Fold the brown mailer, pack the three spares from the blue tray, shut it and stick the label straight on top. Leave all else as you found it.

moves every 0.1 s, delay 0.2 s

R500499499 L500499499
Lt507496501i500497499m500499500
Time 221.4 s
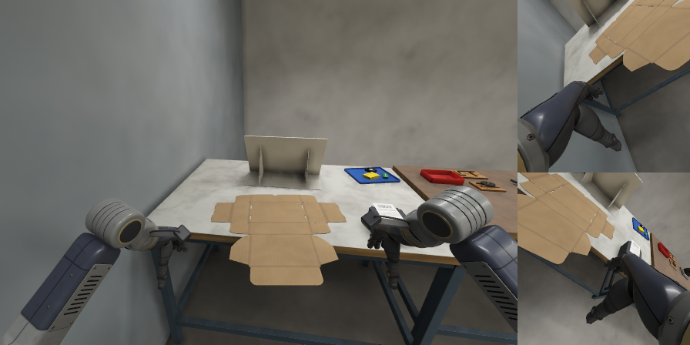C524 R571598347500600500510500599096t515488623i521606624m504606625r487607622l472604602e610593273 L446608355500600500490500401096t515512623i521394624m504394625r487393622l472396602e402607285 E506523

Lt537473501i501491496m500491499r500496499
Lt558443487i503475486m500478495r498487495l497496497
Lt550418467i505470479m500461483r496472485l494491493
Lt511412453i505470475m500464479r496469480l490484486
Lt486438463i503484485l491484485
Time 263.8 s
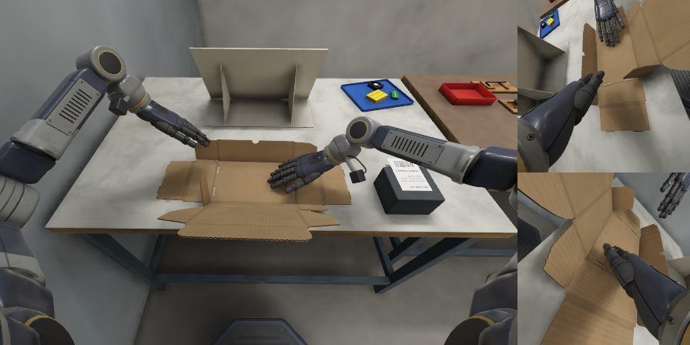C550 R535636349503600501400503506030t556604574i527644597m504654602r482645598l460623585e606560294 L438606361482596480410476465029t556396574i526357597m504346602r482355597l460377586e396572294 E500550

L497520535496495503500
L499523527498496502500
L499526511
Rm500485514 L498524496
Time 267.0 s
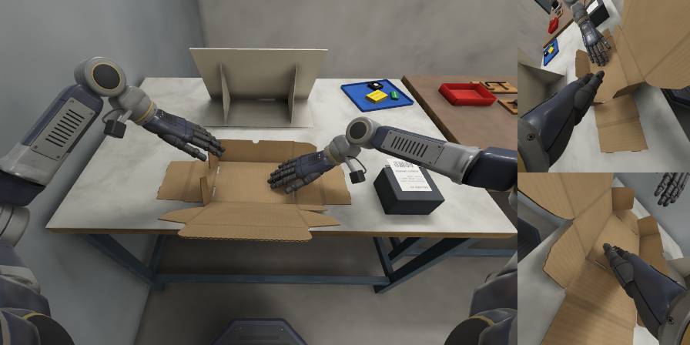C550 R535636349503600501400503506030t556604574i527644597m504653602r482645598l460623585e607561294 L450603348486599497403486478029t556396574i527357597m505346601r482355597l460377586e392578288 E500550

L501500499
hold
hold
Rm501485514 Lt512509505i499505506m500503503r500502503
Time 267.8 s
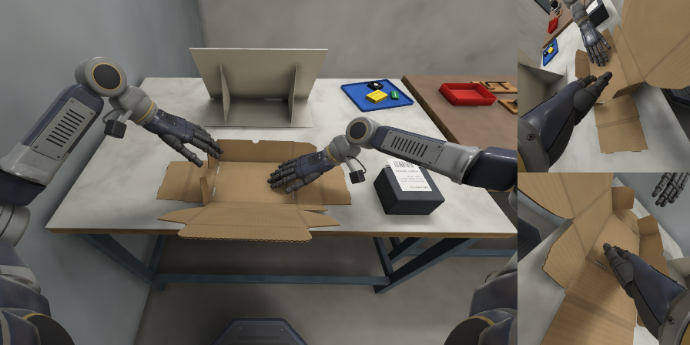C550 R535636349503600501400503506030t556604574i527644597m505653602r482645598l460623585e606561294 L450603348486599497403486478046t577426594i526370610m505361614r483386617l462392597e392578287 E500550

Lt451554511i499513506m500520505r503529452l506539461
Lt468527499r501504478l505509474
Lt487511497l504500493
L501499500499499499500t492505498l502500495
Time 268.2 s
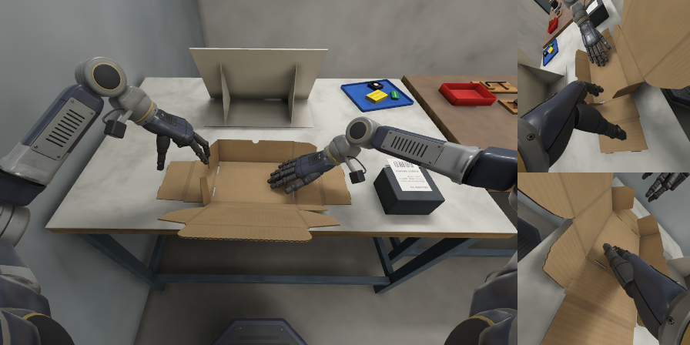C550 R535636349503600501400503506030t556604574i527644597m505653602r482645598l460623585e606561294 L450603348486599497403486478096t526505625i524392623m506392625r489460569l476461567e392578287 E500550

L502498502497495495500
Rm500485515 L504496503493490489500l501500498
L506495505489485482500l500500499
L507494507487481478500
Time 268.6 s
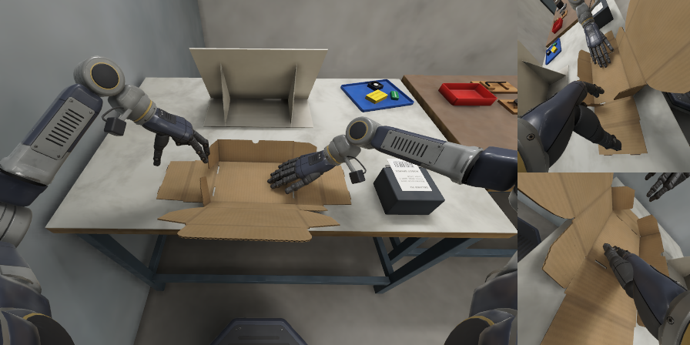C550 R535636349503600501400503506030t556604574i527644597m505654602r482645598l460623585e606561294 L451603348492599493404491474096t515512623i524394624m506393625r490460567l479461560e393578287 E500550

Rm500486514 L507494507485479477500e502519492
L507494506485479476500e502521489
Rm500486513 L508495506485479476500e504525486
Rm500486514 L508496505485479476500
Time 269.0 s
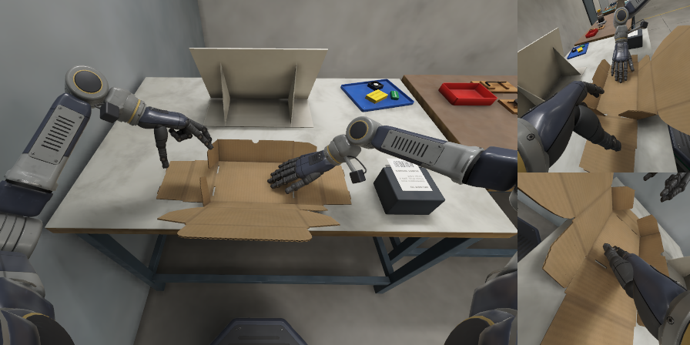C550 R535636349503600501400503506030t556604574i527644597m505654602r482645598l460623585e606560294 L456599351535590474419515443096t515512623i524394624m506393625r490460566l478461560e394588284 E500550

L508496505486480476500
Rm500486513 L509496505486479476500
Rm500485514 L509496504485479476500
L509497503485479476500e513530474
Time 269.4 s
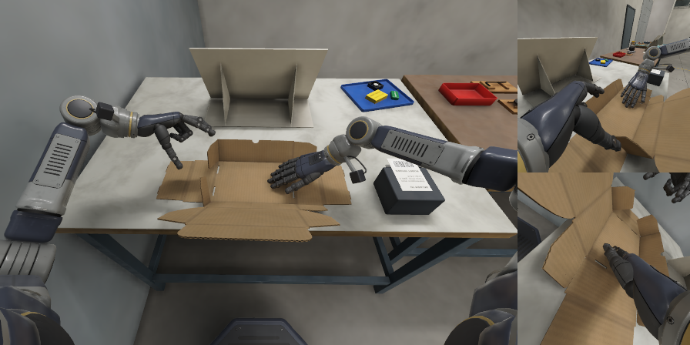C550 R535636349503600501400503506030t556604574i527644597m505654602r482645598l460623585e606560294 L460597353569568473445524420096t515512623i524394624m506393625r490460566l478461560e396598278 E500550

Rm500486513 L510497502485479476500
L511502500486481478500
Rm500485513 L511522494489485483500
L510536489493490488500
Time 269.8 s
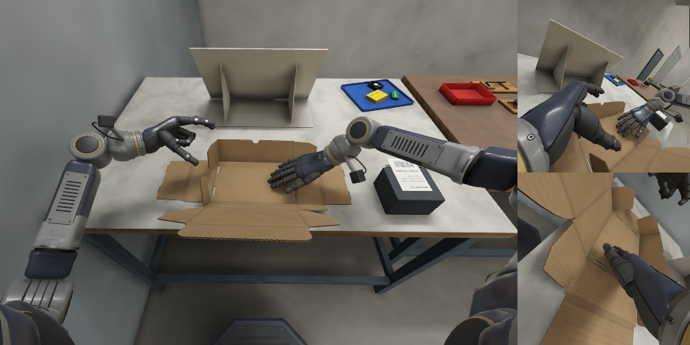C550 R535636349503600501400503506030t556604574i527644597m504653602r482645598l460623585e606560294 L465594355594532488482516403096t515512623i524394624m506393625r490460566l478461560e403611266 E500550

L506525491497495494500
hold
Rm500485514
hold
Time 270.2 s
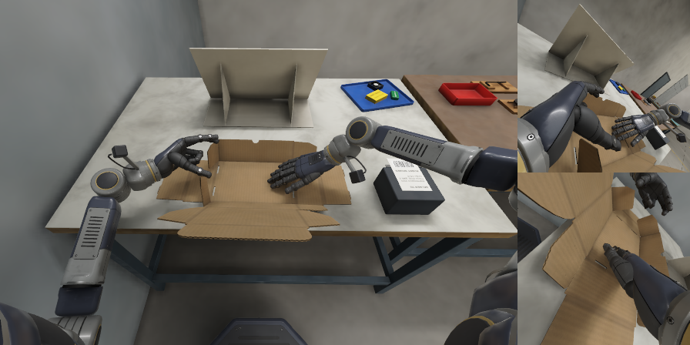C550 R535636349503600501400503506030t556604574i527644597m504653602r482645598l460623585e606561294 L468604353599517499497509400096t515512623i524394624m506393625r490460566l478461560e415624253 E500550

hold
hold
hold
hold
hold
hold
hold
hold
hold
Rm501484515
hold
hold
hold
hold
hold
hold
hold
Rm500484515
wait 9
L500503500494500500500e493496501
L500507500488500500500
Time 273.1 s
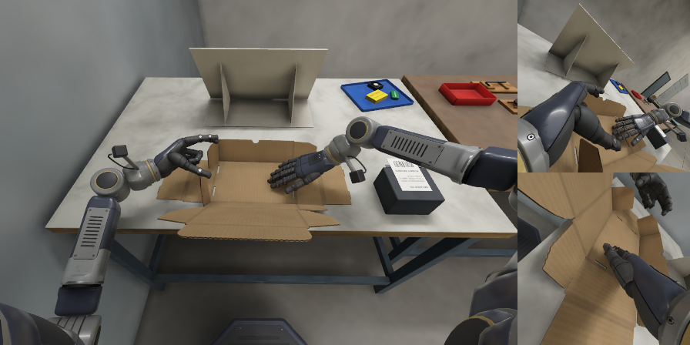C550 R535636349503600501400503506030t556604574i527644597m504653602r482645598l460623585e606561294 L468604353598517498496509400096t515512623i524394624m506393625r490460566l478461560e415624253 E500550

L500508500486500501500
L501507500487500501500
L501504499491500501500
L501501498
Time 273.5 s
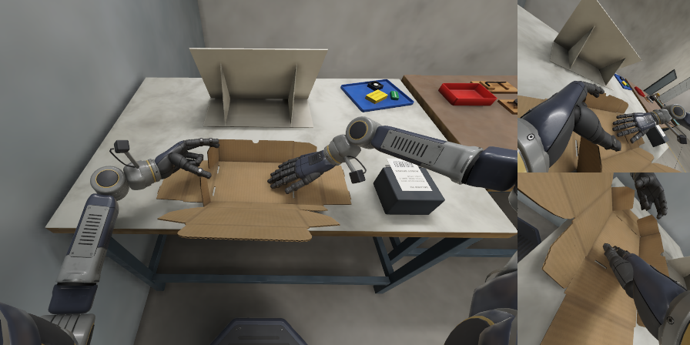C550 R535636349503600501400503506030t556604574i527644597m504653602r482645598l460623585e606561294 L468607353598517496496495400096t515512623i524394624m506393625r490460566l478461560e412622254 E500550

L501500497499500500500
L501501497
L500503497503500500500
L500504498506500500500m499501500
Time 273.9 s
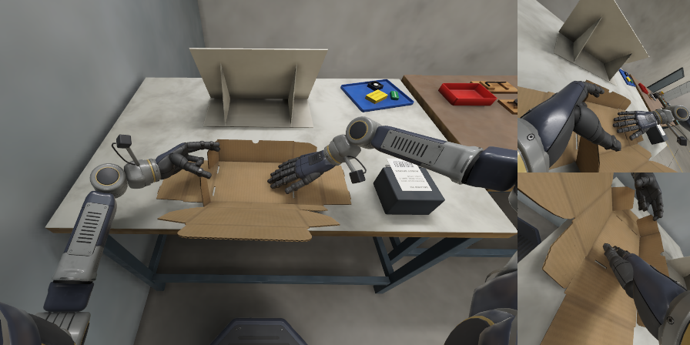C550 R535636349503600501400503506030t556604574i527644597m504653602r482645598l460623585e606561294 L468608352598517494497487401096t515512623i524394624m507393625r490460566l478461560e411621254 E500550

L500504499507500500500
L500505499508500500500
L500505498508500500500
Rm500485514 L501504498507500500500
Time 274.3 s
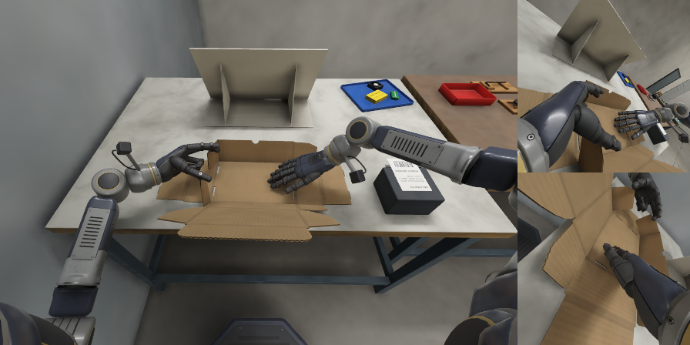C550 R535636349503600501400503506030t556604574i527644597m504653602r482645598l460623585e606561294 L468609351598518496497494400096t515512623i524394624m507394625r490460566l478461560e413623253 E500550

L501503499504500500500
hold
hold
Lt496499500
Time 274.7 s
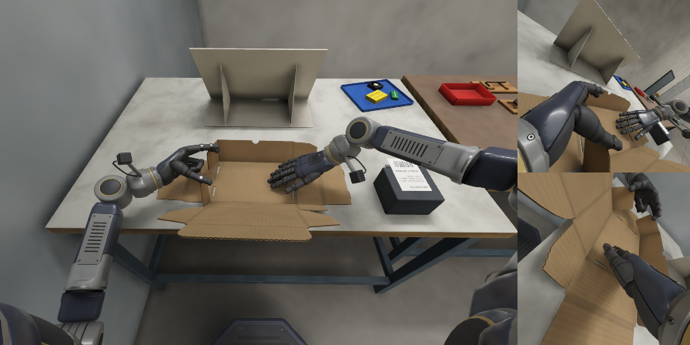C550 R535636349503600501400503506030t556604574i527644597m504653602r482645598l460623585e606561294 L468611351598518498497504400096t518513623i524394624m506394625r490460566l478461560e417625251 E500550

Lt495499500
Lm500499501
Lt494500499
hold
hold
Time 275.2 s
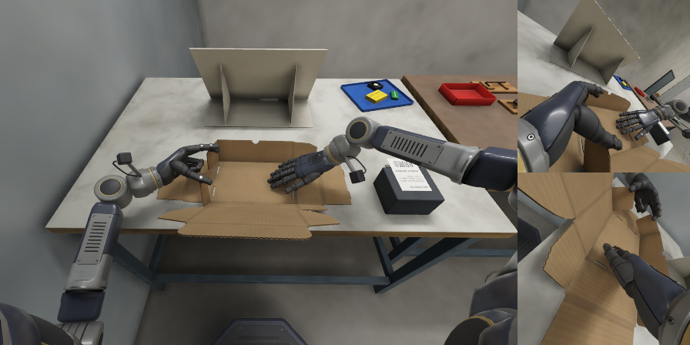C550 R535636349503600501400503506030t556604574i527644597m504653602r482645598l460623585e606561294 L468611351598518498497504400096t517512623i524394624m506393626r490460566l478461560e417625251 E500550

L501501499501500499500t493500499
Lt494500499m499501499
Rm501485514 Lt495498500
Lt496496500
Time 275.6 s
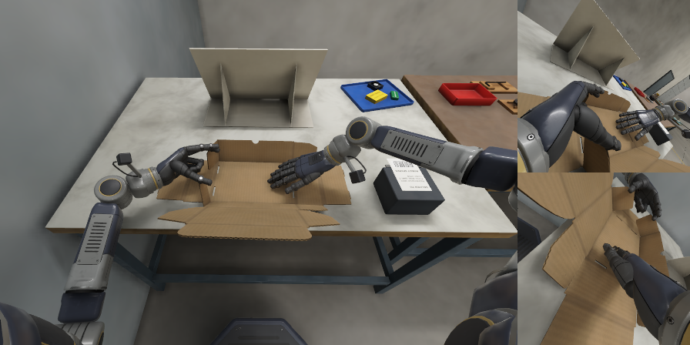C550 R535636349503600501400503506030t556604574i527644597m504653602r482645598l460623585e606561294 L468611351598517498497504400096t515512622i524394624m506393626r490460566l478461560e417625251 E500550

Lt497495501
L501501500500500500500t498497500
Lt500494502i500505501m500503500
L502501500t502486502i500515501m500512500
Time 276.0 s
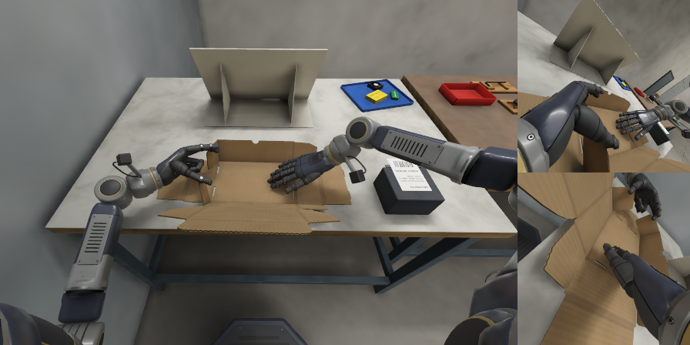C550 R535636349503600501400503506030t556604574i527644597m504653602r482645598l460623585e606561294 L468611351598517498497504400096t513508623i524394624m506394625r490460566l478461560e417625251 E500550

L503501500i500515501m500513500
L503501500t502492500i500512500m500513500
L502501501t501496499i500512500m500512500
Rm500485514 L501502501t500494499i500512500m500512500
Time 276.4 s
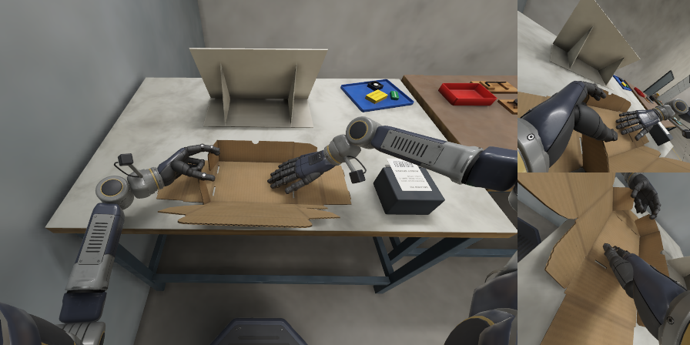C550 R535636349503600501400503506030t556604574i527644597m505653602r482645598l460623585e606561294 L469611351598517498497504400073t515495625i524409625m507405625r490460566l478461560e417625251 E500550

L502502501t498489500i500512500m500512500
Lt497488500i500512500m500512500
L502503500t497489500i500512500m499512500
L503503500t498491500i500512500m499512500
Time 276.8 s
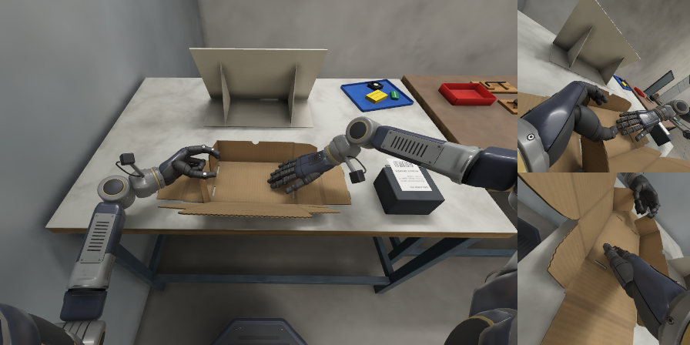C550 R535636349503600501400503506030t556604574i527644597m504653602r482645598l460623585e606561294 L469612352598517498497504400050t518486625i524423625m507420625r490460566l478461560e417625252 E500550

L503503500t497491500m500512500
L503503501t497490500i500506500m500511500e497499501
L503503501t497494500i500504500m500505500
L502503500t498496500m500503500
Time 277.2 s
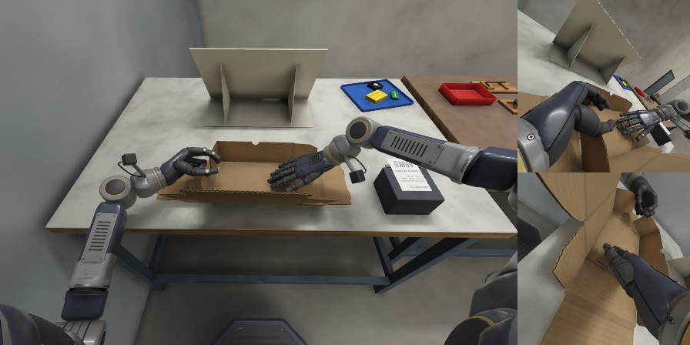C550 R535636349503600501400503506030t556604574i527644597m504653602r482645598l460623585e606561294 L470613352598518498497504400023t517473625i524436626m507435625r490460566l478461560e417625252 E500550

L502503500501500500500t499497499i500503499m500502499
L502503500t500485495i499508497m499509497r500500498l501499498
L502503501t500479492i498511496m499511496r500500497
L502504501501500500500t500487495i499507498m499507498r500500497l501499497
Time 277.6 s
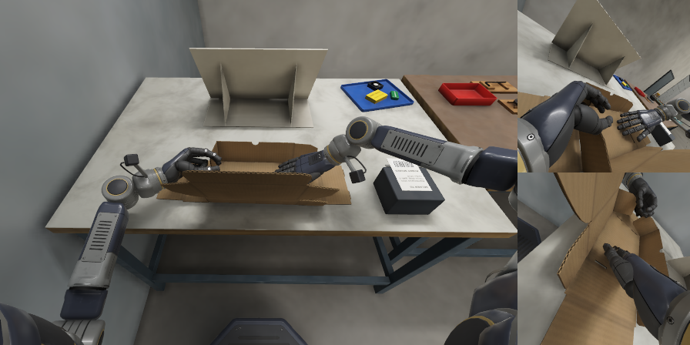C550 R535636349503600501400503506030t556604574i527644597m504653602r482645598l460623585e606561294 L470613353598518498497505400010t517466624i524441625m507440625r490460566l478461560e417625252 E500550

L501504501502500500500t499498499i500501500m500499500r500500497
L501505502503500500500t499503501i500499500m500496501r500500497l501500498
L502507502503500500500t498505502i500498501m500495502r500500497l500500498
L502509502503500500500t498506502m500495502r500500497l500500498
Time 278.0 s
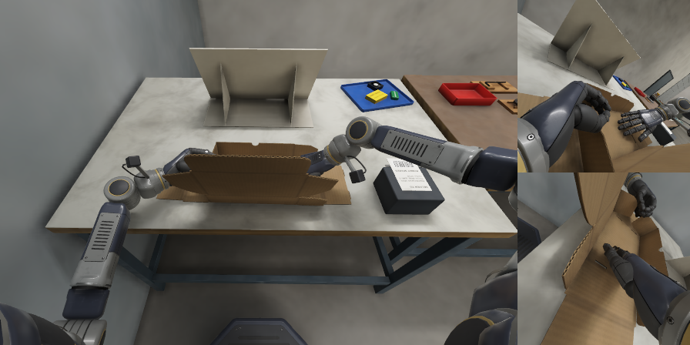C550 R535636349503600501400503506030t556604574i527644597m504653602r482645598l460623585e606561294 L471614353598518498497508400000t517455620i523445624m506448622r490460563l479460557e417625252 E500550

Rm501485514 L502511502503500500500t497507503i500498501m500494503r500499498l500500498
L502512503503500500500l500499499
L504513502502500500500t496508502i500498500m500495502r500499500
L504514501502500500500t496509502r500499502l500500502
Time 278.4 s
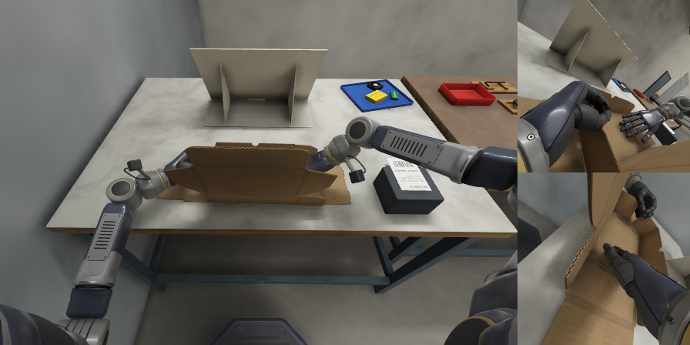C550 R535636349503600501400503506030t556604574i527644597m504653602r482645598l460623585e606561295 L470615355598519500497514401000t520456622i523442625m506445623r490460560l479460554e418625253 E500550

L505515501502500501500m499496501r500500503
Rm502485514 L505517501m499496501l501501503
L506518501500501500500r500500502
L506518501t493511503m499496501
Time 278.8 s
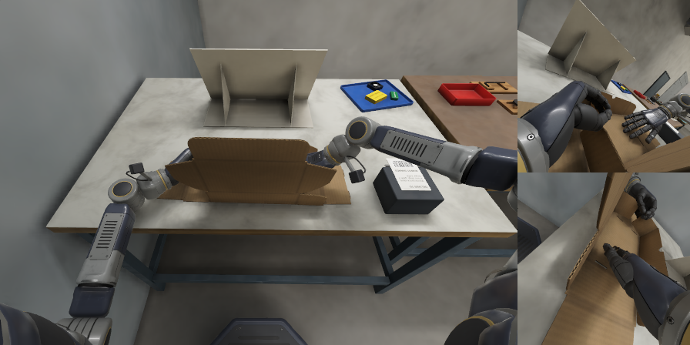C550 R535636350503600501400503506030t556604574i527644597m504653602r482645598l460623585e606561295 L470616356598521501497520402000t522455621i523441625m507444624r490459562l478460556e419626254 E500550

Lr500500502l500500501
hold
hold
Rm503485514 Lt493512503
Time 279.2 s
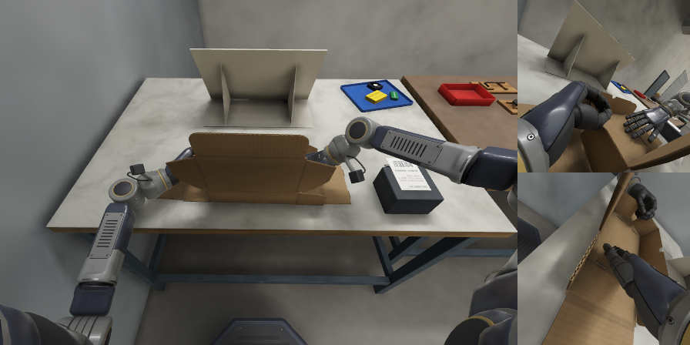C550 R535636350503600501400503507030t556604574i527644597m504653602r482645598l460623585e606561295 L470616356597522502497522403000t522454621i523440625m508443624r490459564l479460558e419625255 E500550

hold
Ll500500501
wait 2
L508517499495501498500
Rm503485513 L510516498493501498500
L512516498
L514516499495502498500
Rm503485514 L514517499496503498500
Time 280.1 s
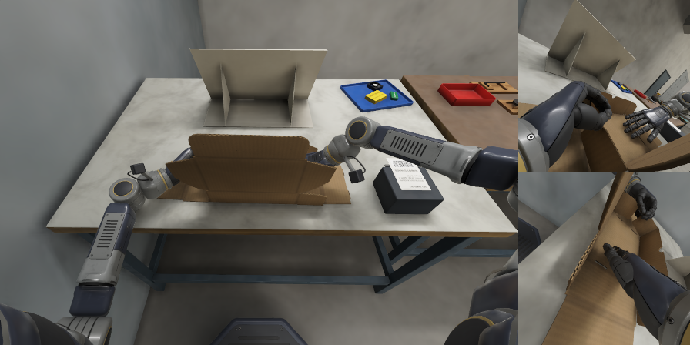C550 R535636350503600501400503507030t556604574i527644597m504653602r482645598l460623585e606561295 L471616356597522501497520402000t522454621i523440625m508443624r490459565l479460559e419626254 E500550

L512517499
L510517500496502498500
L509517500
L506517500
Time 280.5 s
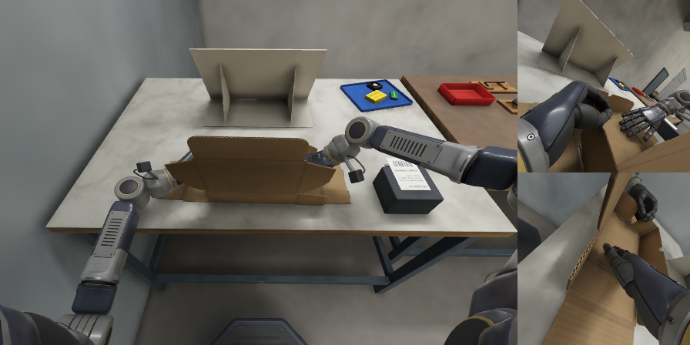C550 R535636350503600501400503507030t556604574i527644597m505654601r482645598l460623585e606561295 L476616355597522498494518402000t523454622i523440625m508442624r490459565l479460559e419625256 E500550

L504516500498500498500
Rm502484515
L499507499
hold
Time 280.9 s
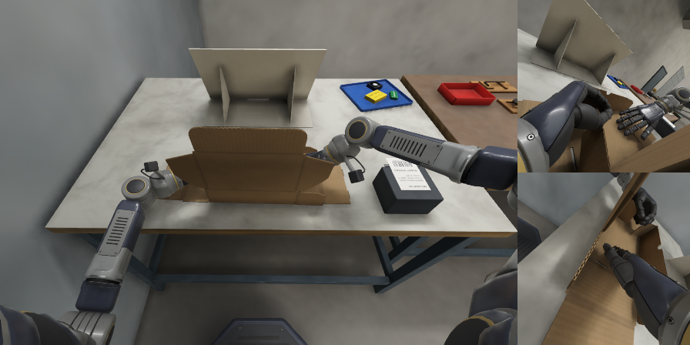C550 R535636349503600500400503506030t556604574i527644597m506654601r482645598l460623585e605560295 L478619355597523496492517402001t522456622i523440625m507441625r490459565l479460559e419625256 E500550

Rm498485515
Rm498485514
Rm498485514
Rm498486513
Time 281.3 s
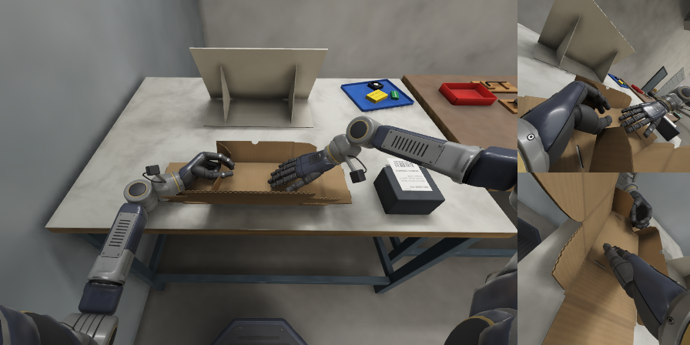C550 R535636349503600500400503506030t556604574i527644597m507653602r482645598l460623585e606560294 L479620354598521496492516402010t515465624i523440625m506441625r490459565l479460559e421626254 E500550

Rm497486513
L496499500t500506501i501495502m500494502
L489498500t499524503i501477504m500476504r500500501
L485497500t499541500i500464501m500462502l500501501
Rm497486512 L484497499t499539498i499464497m500461498
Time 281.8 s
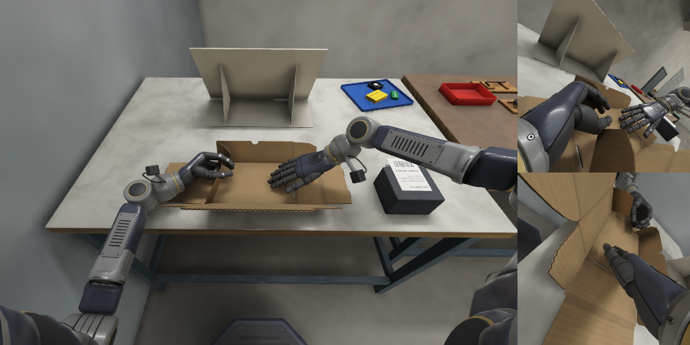C550 R535636349503600501400503506030t556604574i527644597m505653603r482645598l460623585e606561294 L478620354598521496493516402011t515466624i524439625m506440625r490459565l479460559e421626254 E500550

L482499499t496540493i499475496m499469496e491496501
L481501500t491535491m498476495
Rm498486513 L482501501t487530490m497483496
L484495502t492511495m495489496
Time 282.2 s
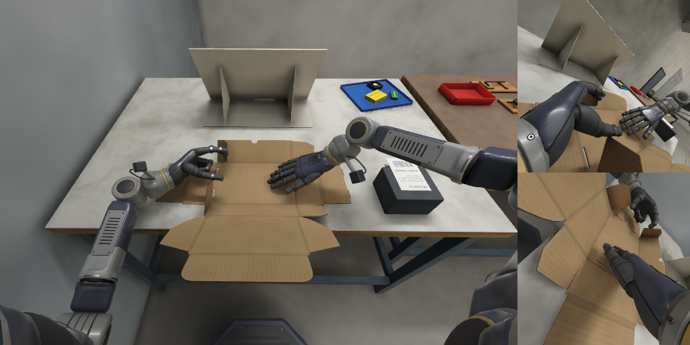C550 R535636349503600501400503505030t556604574i527644597m504653602r482645598l460623585e606561294 L471617355598520495492517402083t525497627i524399625m510401626r490460566l478461560e417624255 E500550

L489488500t498498501m498503501
L493487498t501491503m499508502
L495487498t502491504m500509503
L498486497
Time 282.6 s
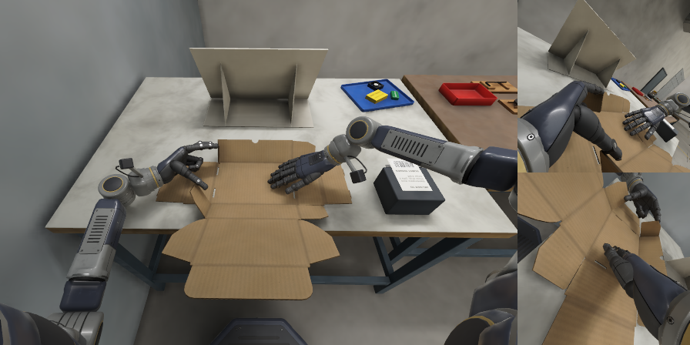C550 R535636349503600500400503505030t556604574i527644597m505653602r482645598l460623585e606561294 L465614355598521496493516402096t513522619i524394624m506385622r490460566l478461560e415623255 E500550

L500486497499500500500t501497501
Rm497486514 L502487499498500500500
L503490502496500499500
L505493505493499499500
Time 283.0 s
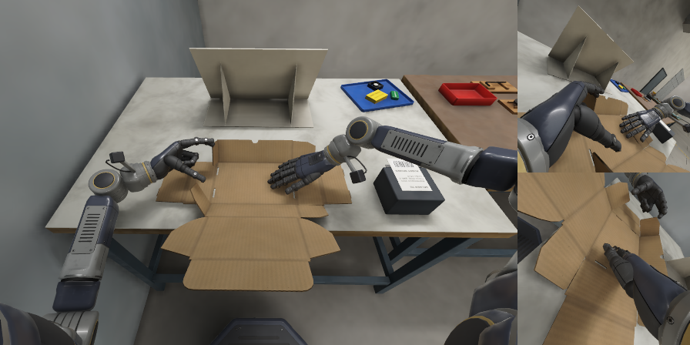C550 R535636349503600500400503505030t556604574i527644597m505653602r482645598l460623585e606561294 L464608354598521496493516401096t515513623i524394624m506394625r490460566l478461560e413622255 E500550

L505495508490498499500
Rm497487513 L505496510488498498500e488491510
Rm497487512 L504498508491498498500e490492508
Rm497488512 Le496497503
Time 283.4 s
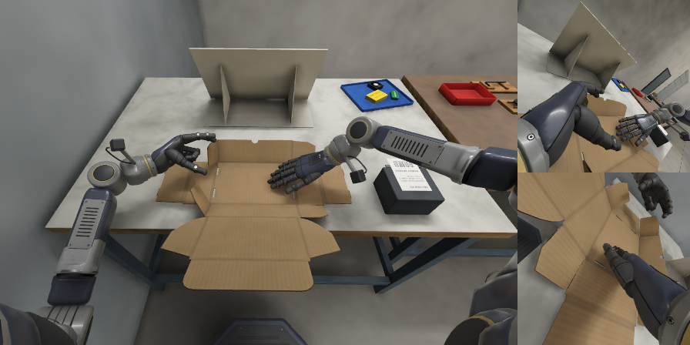C550 R535636349503600501400503505030t556604574i527644597m505653602r482645598l460623585e606561294 L466605356598519495494505400096t515512623i524394624m506394625r490460566l478461560e411620258 E500550

hold
Rm497487512
Rm497486513
Rm497486512
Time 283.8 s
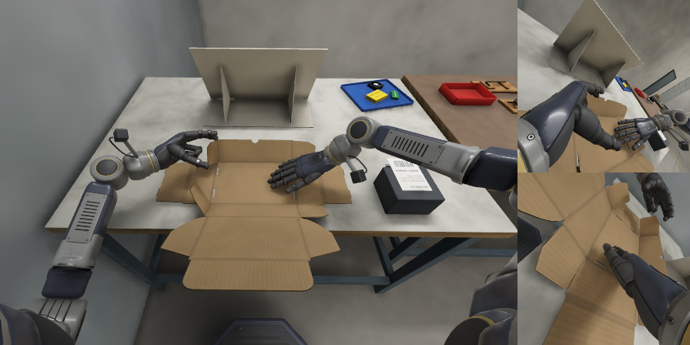C550 R535636349503600501400503505030t556604574i527644597m504654602r482645598l460623585e606561294 L467604358598517496496497400096t515512623i524394624m506394625r490460566l478461560e408618260 E500550

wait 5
Rm497487513
hold
Rm497486514
Rm497486513
hold
hold
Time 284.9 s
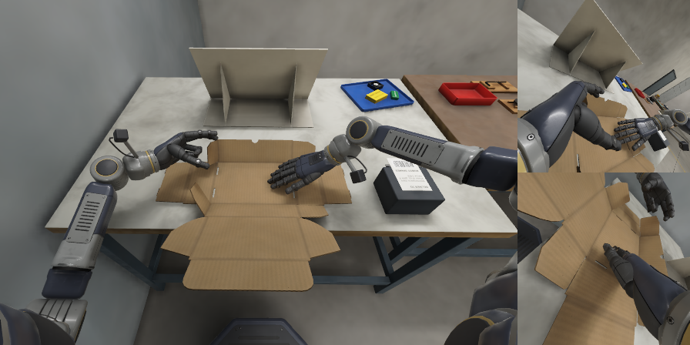C550 R535636349503600501400503505030t556604574i527644597m504653602r482645598l460623585e606561294 L467604358598517496496498400096t515512623i524394624m506394625r490460566l478461560e408618259 E500550

hold
hold
hold
hold
hold
hold
Rm497487512
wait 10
Rm498487512
hold
hold
hold
Rm497488513
hold
L500500499
L498500488502501501500
L495501473506501502500
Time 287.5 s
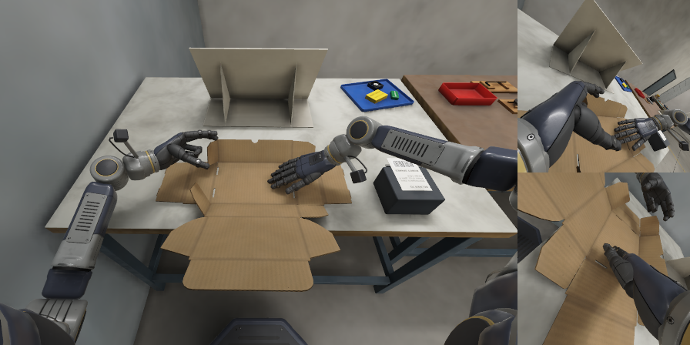C550 R535636349503600501400503505030t556604574i527644597m504654602r482645598l460623585e606561294 L467604358598517496496498400096t515512623i524394624m506394625r490460566l478461560e408618259 E500550

Rm497487512 L493501465508501502500
L494501463508501502500
Rm497488511 L494501466507501502500
L495503470506501502500e522510477
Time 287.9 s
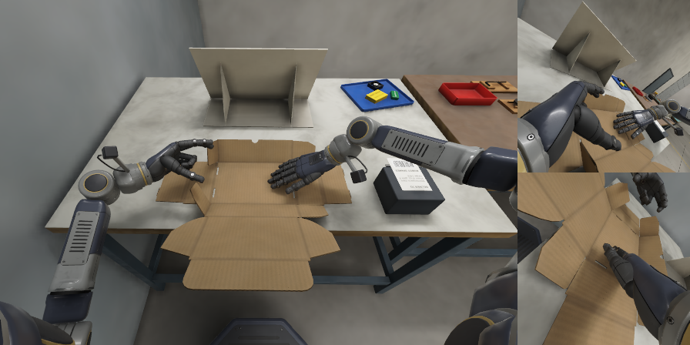C550 R535636349503600501400502505030t556604574i527644597m504653602r482645598l460623585e606561294 L464605347598520496495506400096t515512623i524394624m506394625r490460566l478461560e412623251 E500550

Rm498488511 L498507478504502502500
L500511486502502501500
L501513493502501500500
Rm498487512 L501512498502500500500
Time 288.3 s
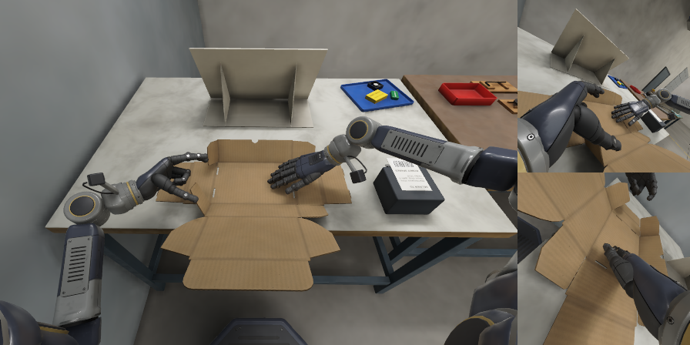C550 R535636349503600501400503505030t556604574i527644597m504654602r482645598l460623585e606561294 L463607335597523497494514401096t515512623i524394624m506394625r490460566l478461560e423628240 E500550

L501509502503500500500
L500505506504500500500
L500503508505500500500
Rm498487513 L500502508505500500500
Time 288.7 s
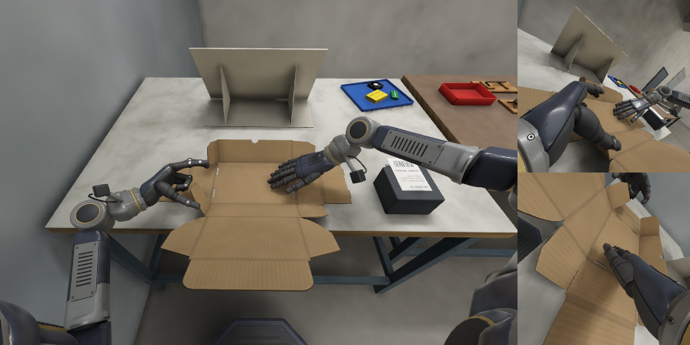C550 R535636349503600501400503505030t556604574i527644597m504653601r482645598l460623585e606561294 L463611335597522498494518402096t515512623i524394624m506394625r490460566l478461560e428629239 E500550

L501500509503499500500
L503496510500498500500
L504495511
L504495511500497500500t498499500
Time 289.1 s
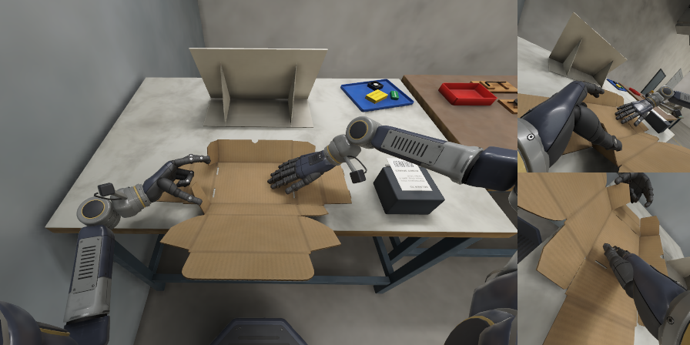C550 R535636349503600501400503505030t556604574i527644597m504654602r482645598l460623585e606561294 L463612339597522500495523403096t517513623i524394624m506394625r490460566l478461560e426629241 E500550

L503496511501496499500
L503496511502497499500t497499500
L504497511501497500500
L504498511500497500500
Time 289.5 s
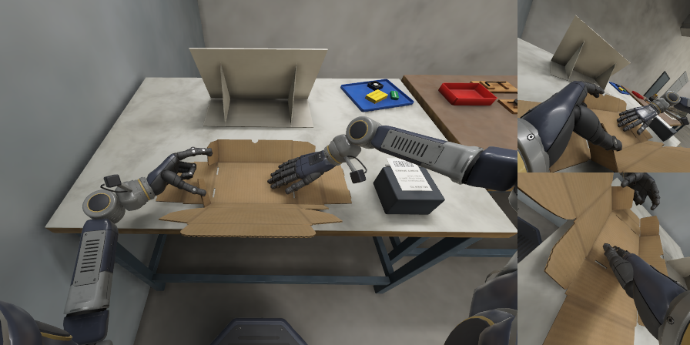C550 R535636349503600501400503505030t556604574i527644597m504654602r482645598l460623585e606561294 L465610345598522504499523403096t516512622i524394624m506394625r490460566l478461560e423628243 E500550

Rm497486513 L504499511500497499500e496498504
L504500510501496499500t498499500e497498503
L504501510501496499500t499498500e500500503
L503501510502496499500t499496500
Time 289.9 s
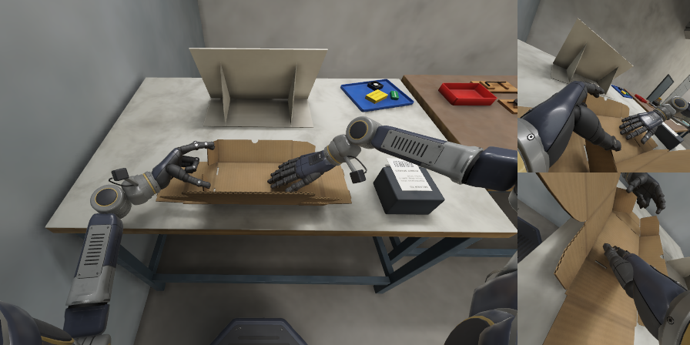C550 R535636349503600501400503505030t556604574i527644597m504654602r482645598l460623585e606561294 L466609350597521508503524403096t515512623i524394624m506394625r490460566l478461560e421627246 E500550

L503501509503495500500
L503502509503495500500t497497501
L503502509503496499500
L502502509504498499500t499499500
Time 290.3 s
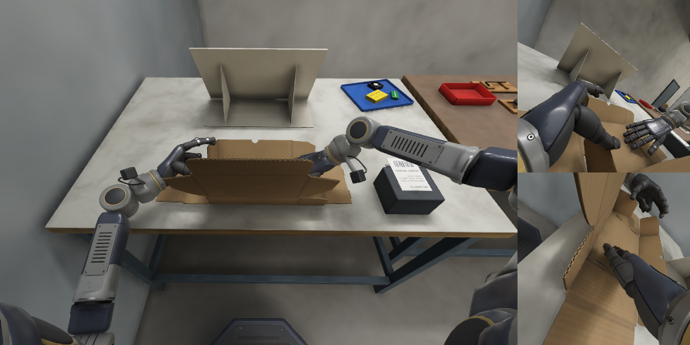C550 R535636349503600501400503505030t556604574i527644597m504653602r482645598l460623585e606561294 L468610355597520516510527404096t515509623i524394624m506394625r490460566l478461560e423628247 E500550

L501502508505499499500t500499500
L500502508505500500500
L499502506504500500500
L500501502t499500500
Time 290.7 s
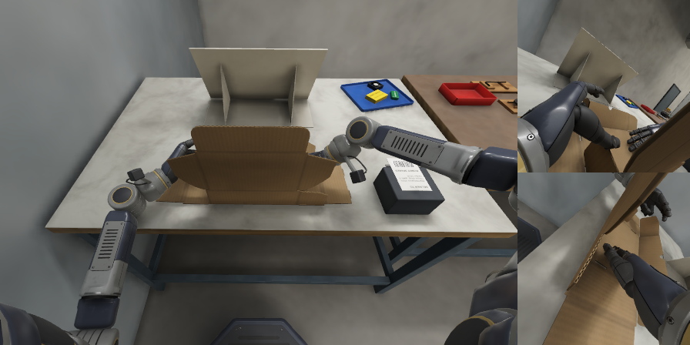C550 R535636349503600501400503505030t556604574i527644597m504653602r482645598l460623585e606561294 L468610358597518519512532406096t515508623i524394624m506394625r490460566l478461560e423628249 E500550

Rm498487512
hold
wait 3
L501500499
hold
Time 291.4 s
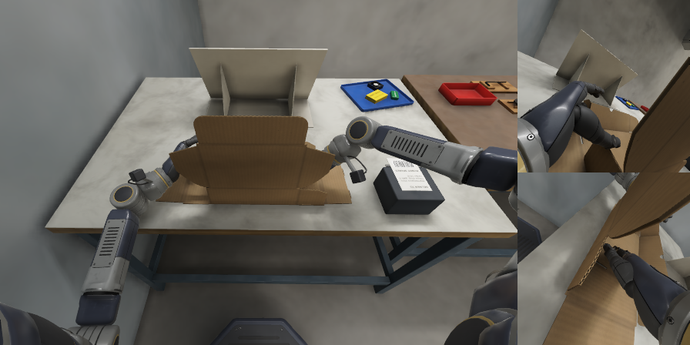C550 R535636349503600501400503505030t556604574i527644597m504653602r482645598l460623585e606561294 L468611360597518519512534407096t515508623i524394624m506394625r490460566l478461560e423627250 E500550

Rm498487513
L500500499t500501500
hold
hold
Lt499500500
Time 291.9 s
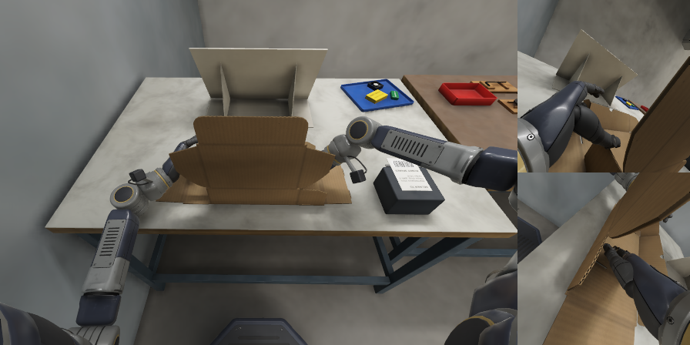C550 R535636349503600501400503505030t556604574i527644597m504654602r482645598l460623585e606561294 L468611359597518519512534407096t516507623i524394624m506394625r490460566l478461560e423627250 E500550

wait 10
Lt498500499
hold
hold
Rm497486513
